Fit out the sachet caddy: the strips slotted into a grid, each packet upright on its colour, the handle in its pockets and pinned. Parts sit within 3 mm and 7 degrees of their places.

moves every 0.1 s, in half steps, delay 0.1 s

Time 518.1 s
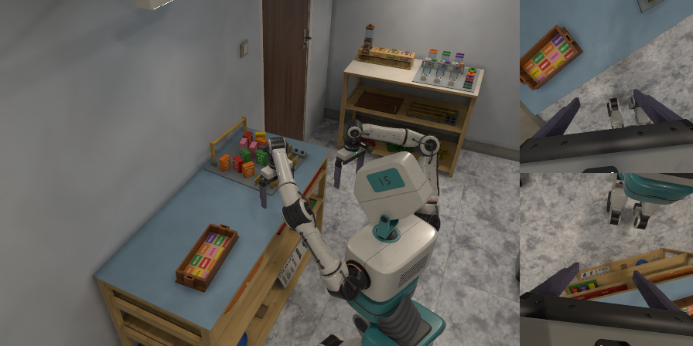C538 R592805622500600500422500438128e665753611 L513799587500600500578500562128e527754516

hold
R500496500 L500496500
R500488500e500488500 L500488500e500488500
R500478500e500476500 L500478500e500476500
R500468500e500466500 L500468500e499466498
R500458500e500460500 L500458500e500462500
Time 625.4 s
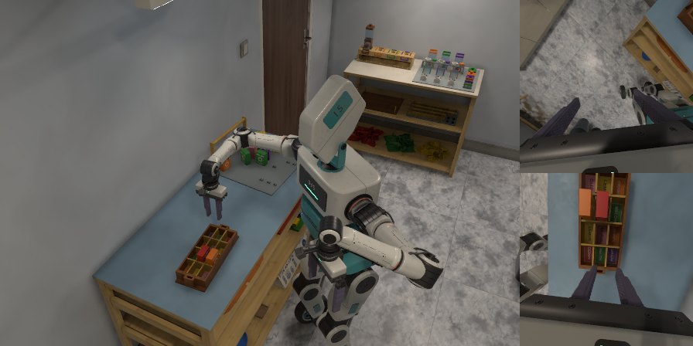C538 R444835604500600500411500546044e478775671 L544778454500600500459500591128e611745446

R501496608500506500500
R503496610
R503498610501504498500
R503498610501506498500
R501500608500506500500
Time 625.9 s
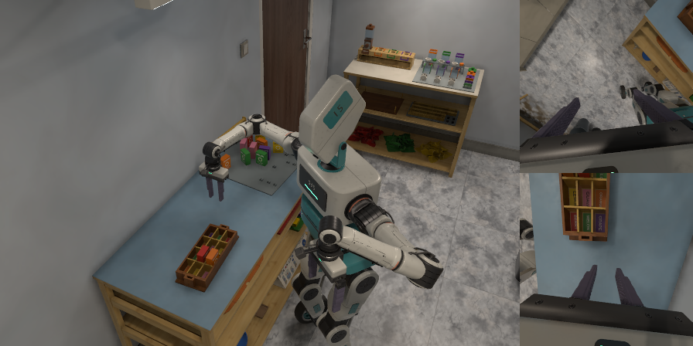C538 R445834637500600500413500550044e499769693 L544778454500600500459500591128e611745446

R503500608500504500500
R503500610502504499500
R503502610502506499500
R503504610
R503504610500504500500e538488516
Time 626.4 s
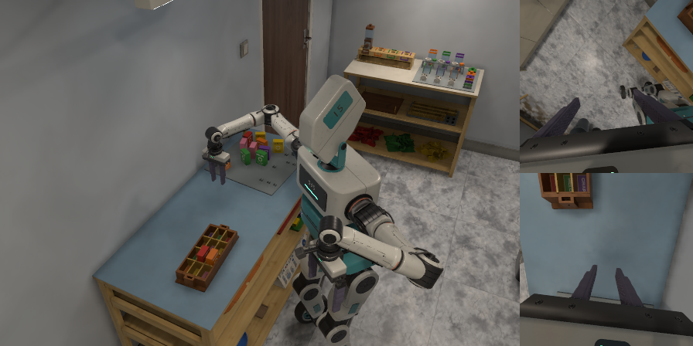C538 R445834665500600500416500554044e511764700 L544778454500600500459500591128e611745446

R503504608500506500500e535494513
R503506608502506501500
R503506608502506501500
R503506610
R503508610500504500500
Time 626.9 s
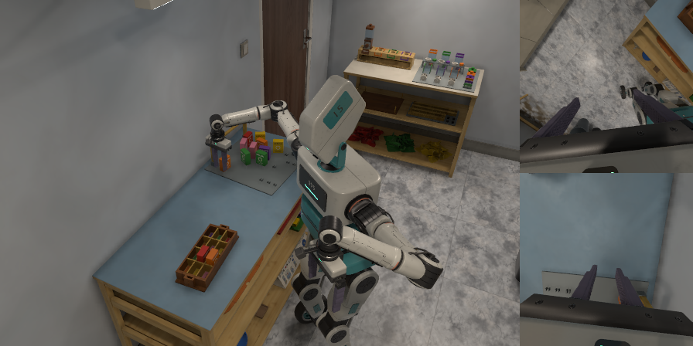C538 R446835698500600500419500558044e521761703 L544778454500600500459500591128e611745446

R503510610502506499500
R503510608502506499500
R503512603
R503518595502504501500
R500524565
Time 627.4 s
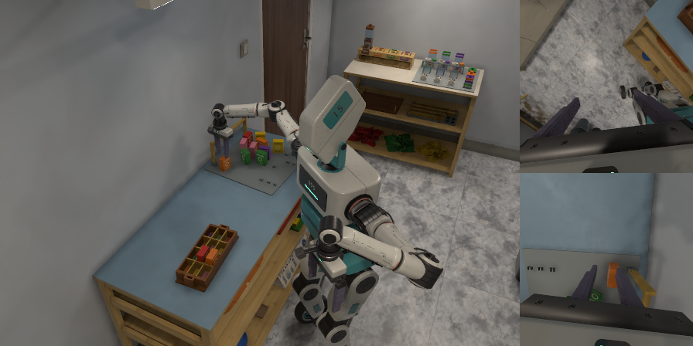C538 R447838724501600499421501561044e517762702 L544778454500600500459500591128e611745446

R498528530
R498522509
R499510502
R500504500
hold
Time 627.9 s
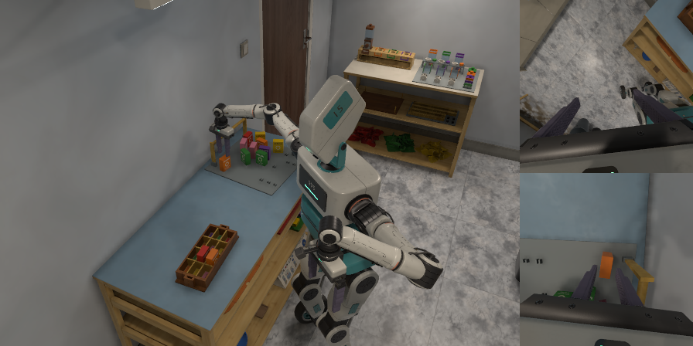C538 R447843734500600500422500562044e513764701 L544778454500600500459500591128e611745446

hold
hold
R500510500
R501524498500500500497
R501534498
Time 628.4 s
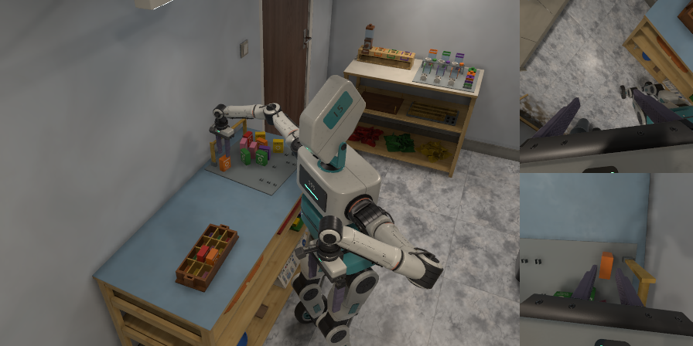C538 R447845734500600500422500562044e513764701 L544778454500600500459500591128e611745446

R499540498
R500536500500500500497
R500526500
R500514500500500500497
R500504500
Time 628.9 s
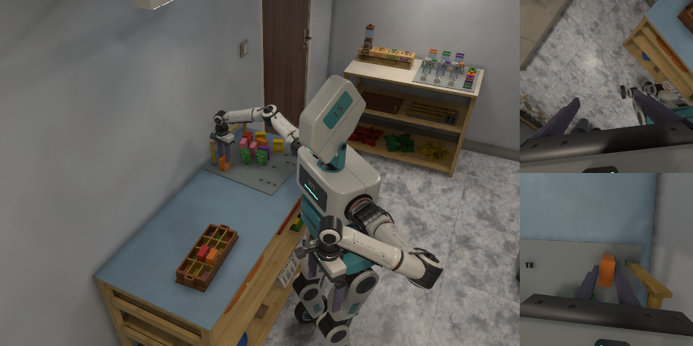C538 R447854733500600500422500562035e511766700 L544778454500600500459500591128e611745446

hold
R500498500500500500497
hold
R500500500500500500497
hold
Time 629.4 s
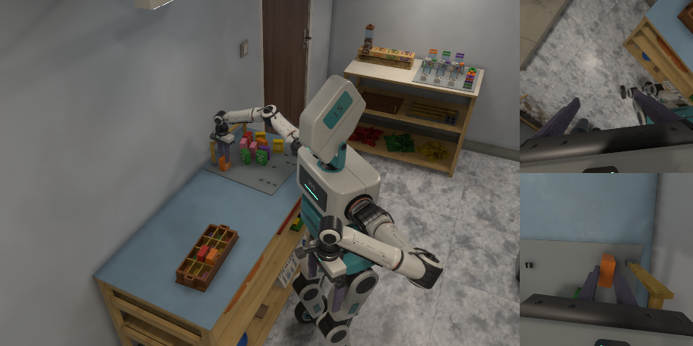C538 R447854733500600500422500562029e511766700 L544778454500600500459500591128e611745446

R500500500500500500497
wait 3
R500484500
R499462498
R499432496
R500410492
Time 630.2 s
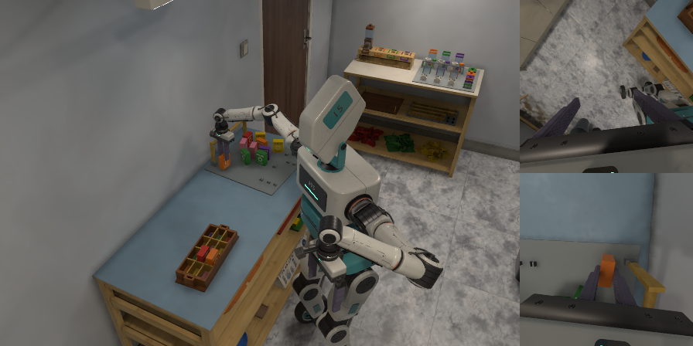C538 R447848733500600500422500562029e512765700 L544778454500600500459500591128e611745446

R498404473500498500500
R497410453e524494510
R491430428500496500500
R489454407
R488476397499496498500
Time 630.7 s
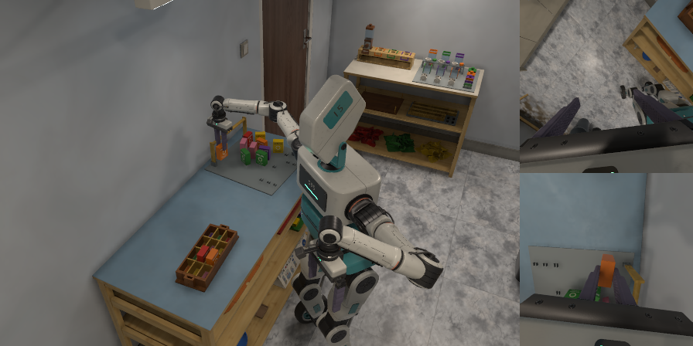C538 R445825718499600501420499560029e519761703 L544778454500600500459500591128e611745446

R487488393498494499500
R489494391498494499500
R489494391498494499500
R489494391498494501500
R489494391498494501500
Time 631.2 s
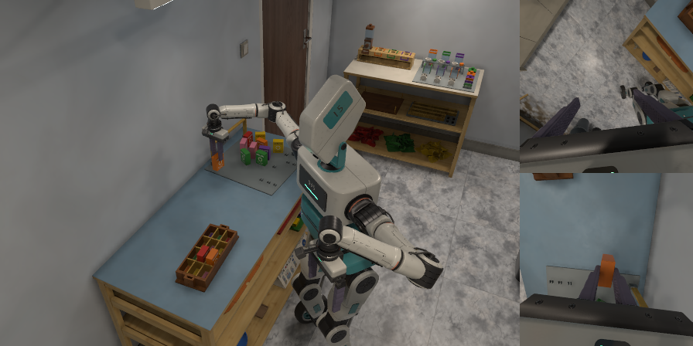C538 R442822691500600501417500556029e517762702 L544778454500600500459500591128e611745446

R487496393498494499500
R487498393499494498500
R487498391500494500500
R487498391498494501500
R489500393498494501500
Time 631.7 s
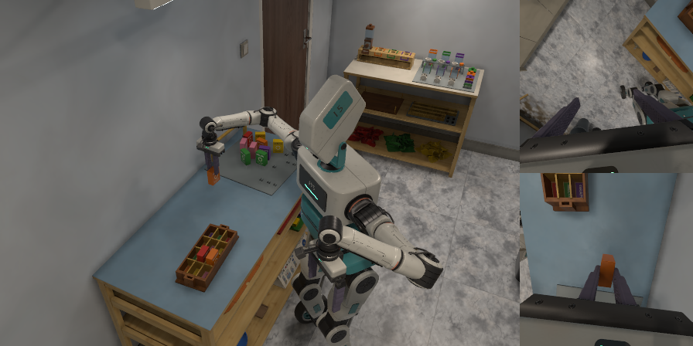C538 R439821661500600501414500552029e506765697 L544778454500600500459500591128e611745446

R487502393500496500500e441516461
R487502393500496500500e438512454
R487502391498494501500e439512447
R489506393498494499500e442510444
R487506393500494500500e441514434
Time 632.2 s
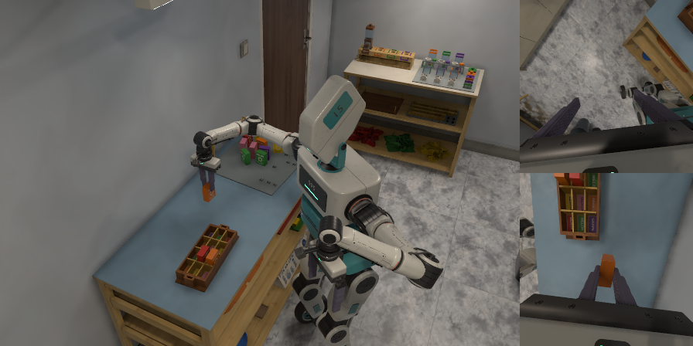C538 R436822631500600500412500547029e489770685 L544779454500600500459500591128e611745446

R487506393500494500500e444514429
R489508393498494501500
R487510393498494501500
R487510393498494501500
R488514395
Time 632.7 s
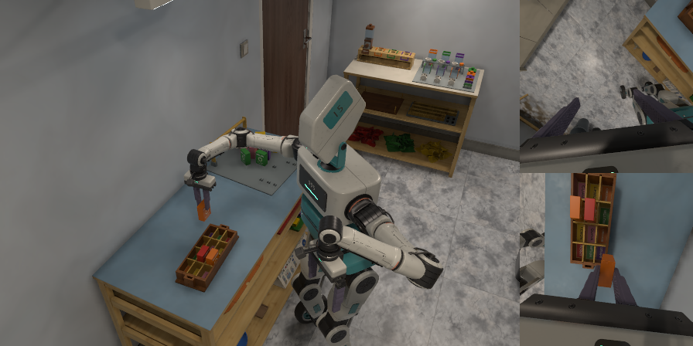C538 R433824602501600500409501542029e474773665 L544778454500600500459500591128e611745446

R489518405501496502500
R493522435
R496524466498498501500
R499520490498498501500
R499514498
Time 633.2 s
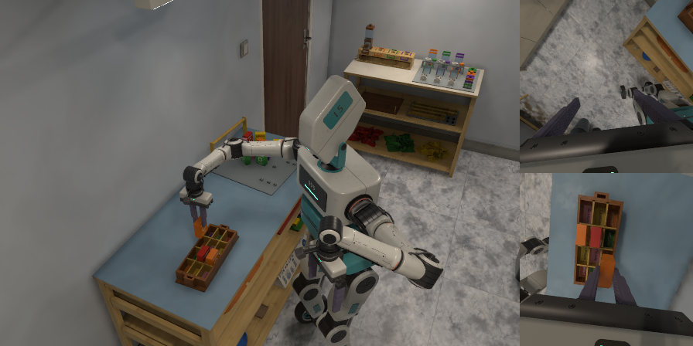C538 R431830584501600500408500540029e468776647 L544778454500600500459500591128e611745446

R500508500
R500506500
hold
hold
hold
R501508502
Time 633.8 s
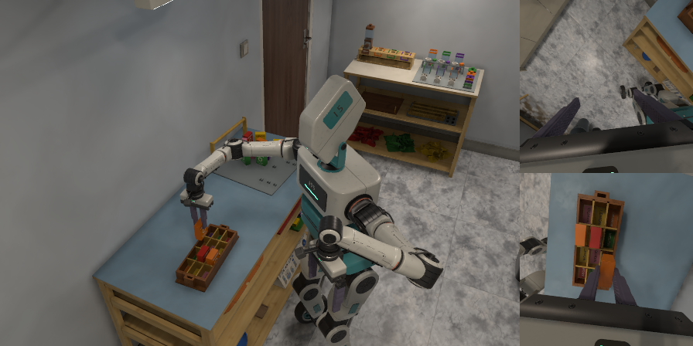C538 R431832584500600500408500539029e468777648 L544778454500600500459500591128e611745446

R501520502
R500534500
R500544500
R500550500
R500554500
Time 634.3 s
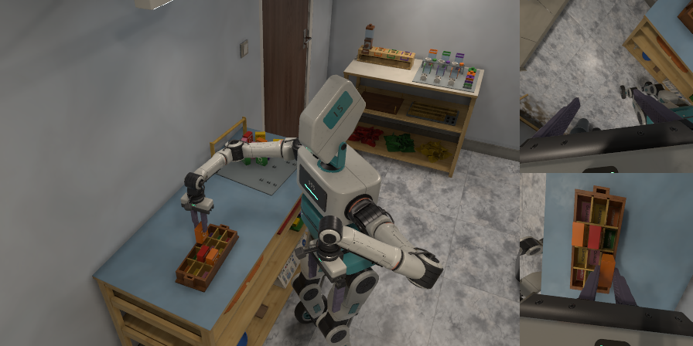C538 R431838584500600500408500539029e469779648 L544778454500600500459500591128e611745446

R500550500
R500544500
R500534500
R500526500500500500506
R500516500
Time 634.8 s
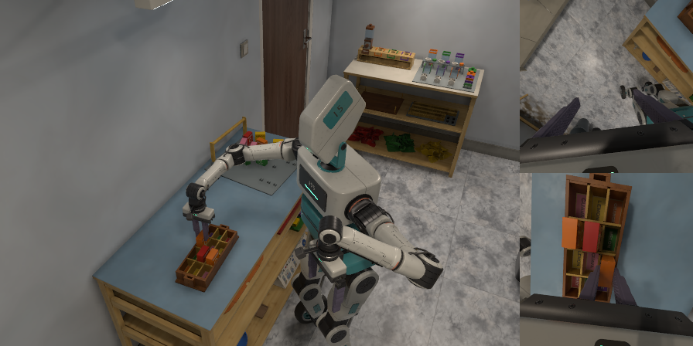C538 R431851584500600500408500539029e470784648 L544778454500600500459500591128e611745446

R500510500
hold
hold
hold
hold
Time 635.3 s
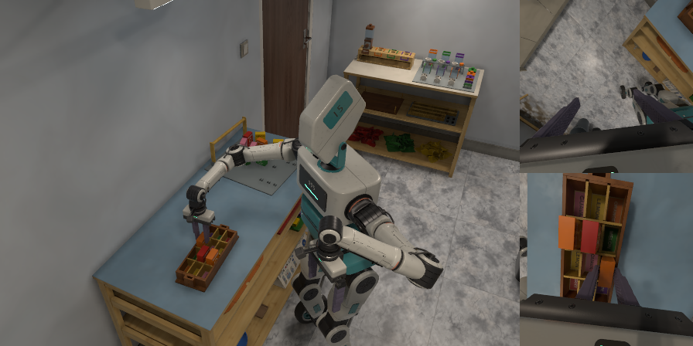C538 R431854584500600500408500539035e470785648 L544778454500600500459500591128e611745446

hold
R500474500
R501448504
R506434521
R511436545500500500509
R518452574
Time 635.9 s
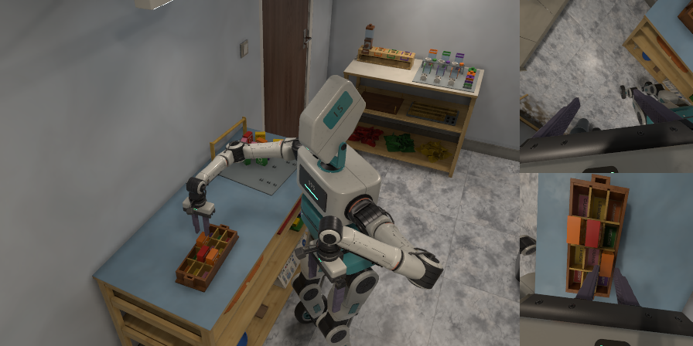C538 R432841589500600500408500539035e470780653 L544779454500600500459500591128e611745446

R526470595500498500500
R529484604
R527490605501498498500
R527492605501498498500
R529494606501498498500
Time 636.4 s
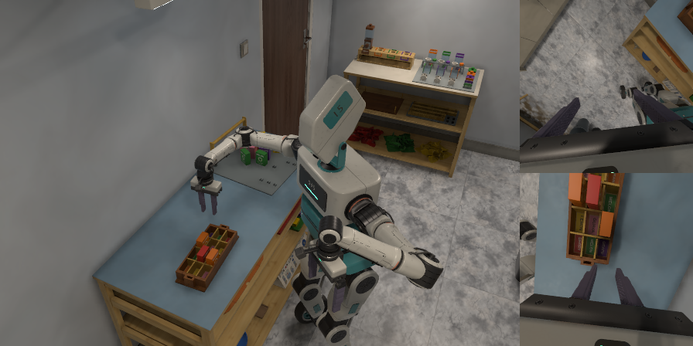C538 R438836613499600500407499538044e480777673 L544778454500600500459500591128e611745446

R529494606499496498500
R527494605
R529496604
R531496604502498499500
R529496606
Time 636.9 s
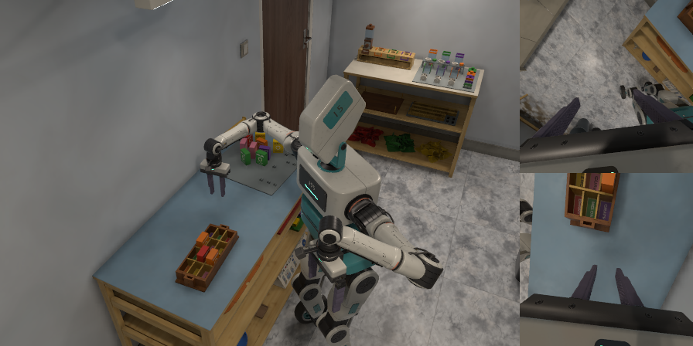C538 R446834643500600500407500536044e499770693 L544779454500600500459500591128e611745446

R531496605500498500500
R531498605499498498500
R533500603501496498500e569474523
R533500603
R533500603500498500500
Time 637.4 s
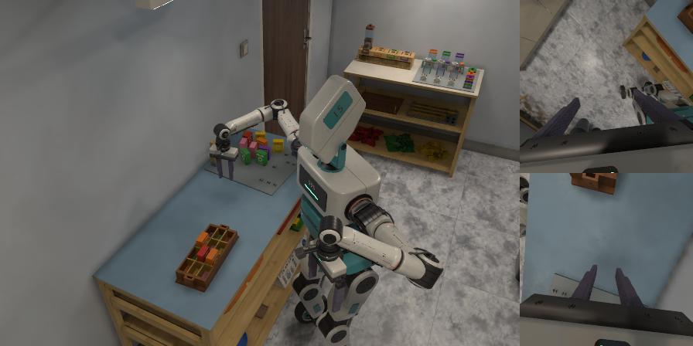C538 R455834674500600500406500533044e524759704 L544779454500600500459500591128e611745446

R533500605500498500500
R533500605
R535502604502498499500
R534504602e542494502
R534504602500498500500
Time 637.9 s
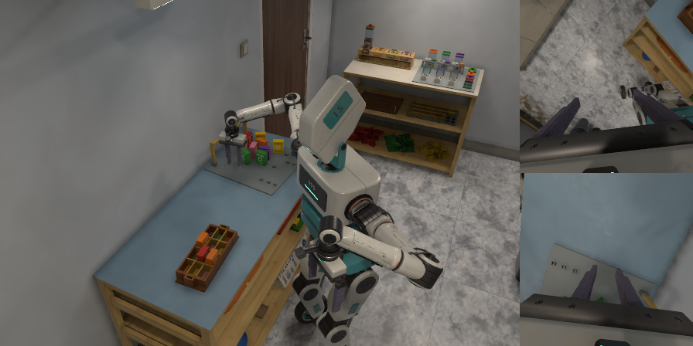C538 R464834700500600500405500532044e536753705 L544778454500600500459500591128e611745446

R536504602500496500500
R537506604
R537506604502498499500
R536506602502498499500
R536508602e501514502
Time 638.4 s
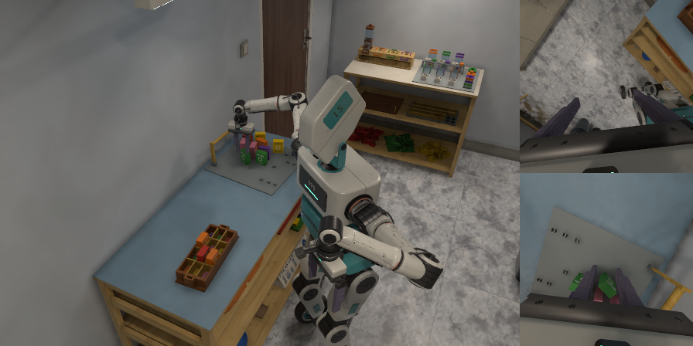C538 R475836732500600499404500529044e543753706 L544778454500600500459500591128e611745446

R536508602502496499500e492518502
R536510602e480518502
R535514598e469522501
R533518590502498499500
R522522560
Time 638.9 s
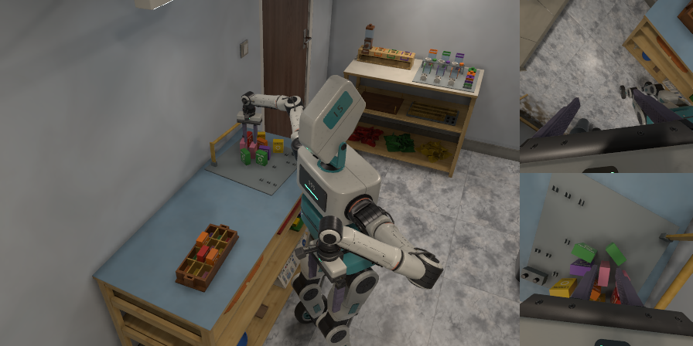C538 R484839756500600499404500527044e539758706 L544779454500600500459500591128e611745446

R509526531
R501520510
R501512502
hold
hold
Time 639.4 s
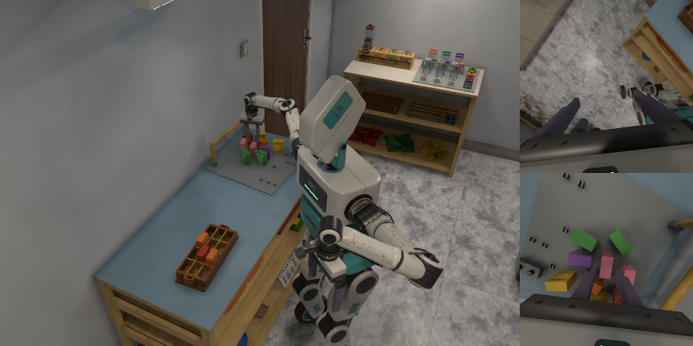C538 R486844763500600500404500527044e533762706 L544778454500600500459500591128e611745446

hold
R499512498
R499524498500500500497
R499534498
R500538500
R500534500
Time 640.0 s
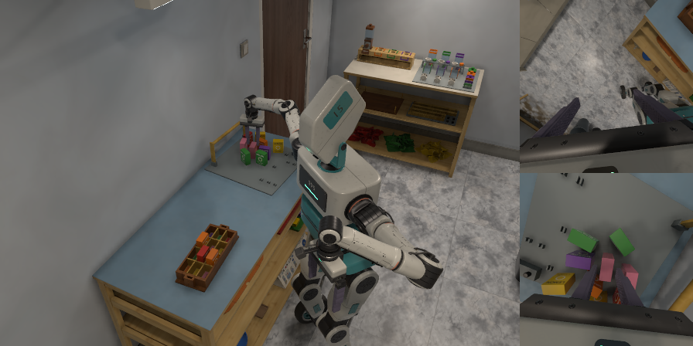C538 R486848762500600500404500527044e532763706 L544778454500600500459500591128e611745446

R500526500500500500497
R500514500
R500504500501500502497
hold
R500498500500500500497
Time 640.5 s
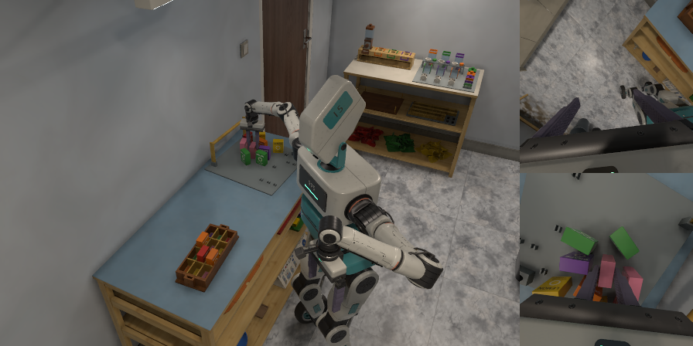C538 R486854762500600500404500527035e531766706 L544778454500600500459500591128e611745446

R500500500
R500500500500500500497
R500500500
R500500500500500500497
hold
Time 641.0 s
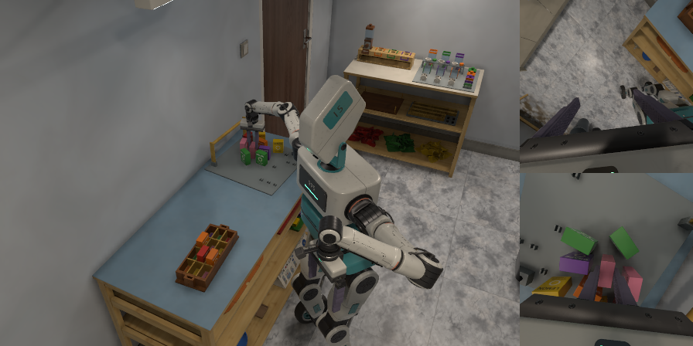C538 R486854762500600500404500527029e531766706 L544778454500600500459500591128e611745446

hold
hold
R500484500
R500462500
R501430498
R497408490
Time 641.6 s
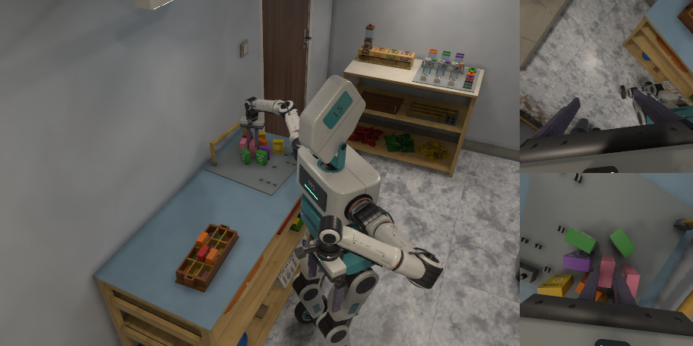C538 R486848762500600500404500527029e532764706 L544778454500600500459500591128e611745446

R490402472e532464501
R481410451
R473434429
R467458410500502500500
R462478399
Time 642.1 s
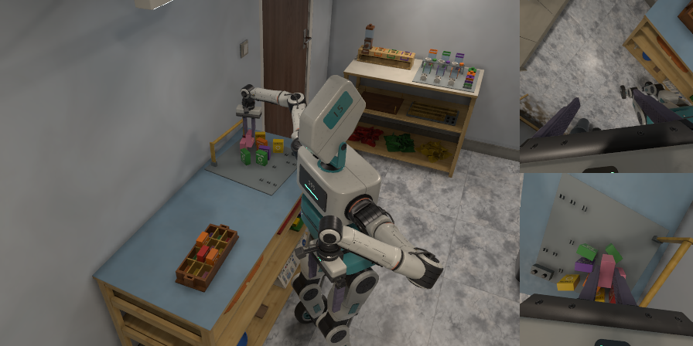C538 R481826750500600501404500527029e541753706 L544778454500600500459500591128e611745446

R461490397498502499500e512494499
R461494395
R459494395498502501500
R461496397498504501500
R461496397
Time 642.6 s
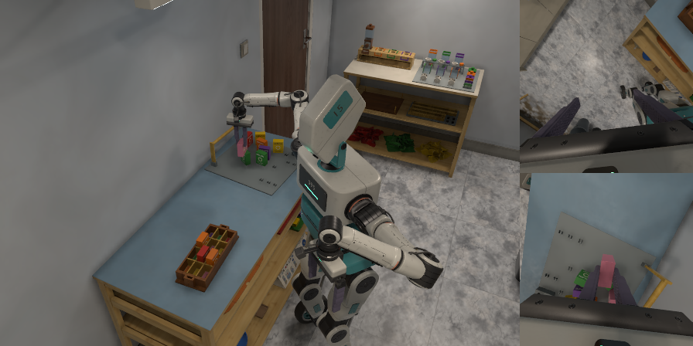C538 R471823721500600501404500529029e544750705 L544778454500600500459500591128e611745446

R463496396
R465496396498502501500
R464496394e461516501
R467496395498502501500e456522500
R467496395
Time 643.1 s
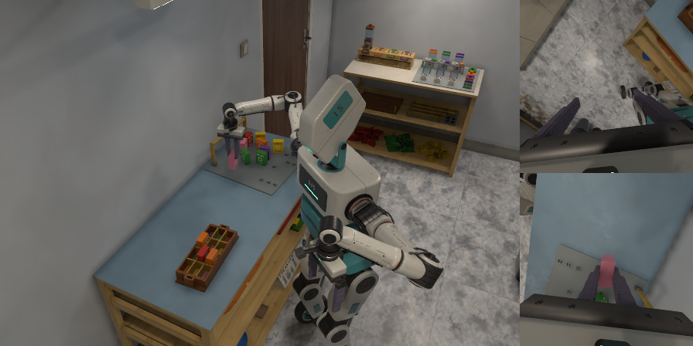C538 R461822692500600501405500531029e536751705 L544779454500600500459500591128e611745446

R469498395500502500500
R471498394
R471498396498502501500
R473500393
R475500393498502501500
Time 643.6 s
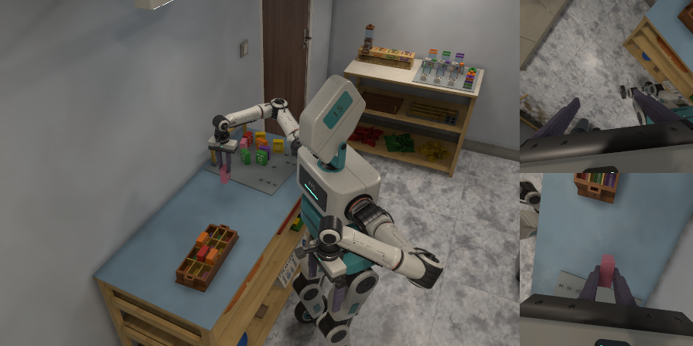C538 R453821663500600501405500532029e519758703 L544778454500600500459500591128e611745446

R475500393500504500500
R476500392
R478502392
R479502394498502501500
R481502393e425528428
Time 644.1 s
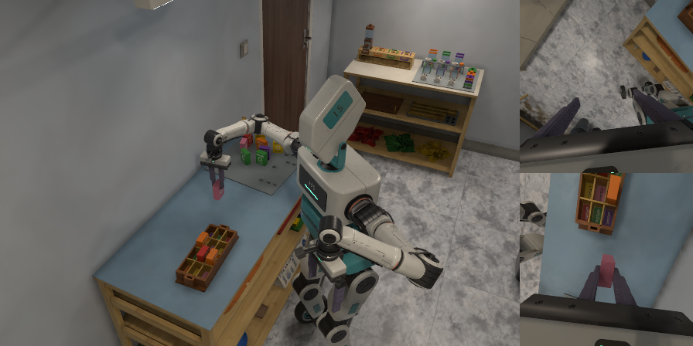C538 R446821631500600501406500535029e492774687 L544778454500600500459500591128e611745446

R482502391e429522423
R482504391498502501500e439506426
R485506392e444490425
R485504392500502500500e450486423
R487504391e455484419
